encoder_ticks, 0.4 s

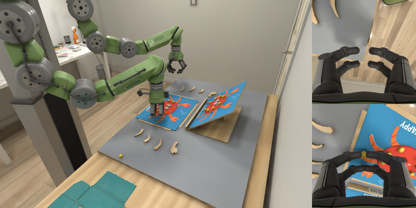R joints -28 -1 39 70 126 140 61, 460 1 44, -1 -1 -100, -5 100 -1, 8, tips 18 -12 130, 18 12 130, -18 6 130, -18 -6 130. L joints 31 12 46 46 133 130 90, 514 457 75, 1 0 -100, -98 21 -1, 19, tips 18 17 131, 18 -17 131, -18 -17 130, -18 17 130. Torso joints 747. Base. Camera 606 -741 580, -17 83 -53, 98 16 -6
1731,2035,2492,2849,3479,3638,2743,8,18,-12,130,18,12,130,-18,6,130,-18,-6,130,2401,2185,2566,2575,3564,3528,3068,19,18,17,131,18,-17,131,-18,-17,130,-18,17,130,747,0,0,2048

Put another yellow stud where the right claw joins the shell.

1705,2269,2332,2716,3568,3516,2982,0,18,-7,128,18,3,126,-18,-1,126,-18,1,126,2401,2182,2569,2576,3563,3531,3066,19,18,17,131,18,-17,130,-18,-18,130,-18,16,130,747,0,0,2048
